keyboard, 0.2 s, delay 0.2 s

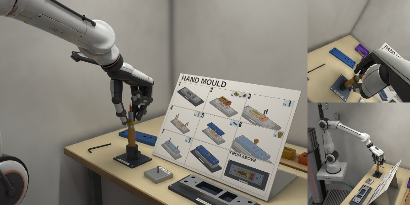R -82 312 979, 2 100 2, 62 -3 78, 31, tips 21 40 176, 34 93 178, 9 93 177, -14 58 88, -31 56 80. Base. Camera 466, -1 26 96, 100 2 0

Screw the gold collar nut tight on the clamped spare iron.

> f5 k1 q6 ring 0 0 1 little -1 0 3
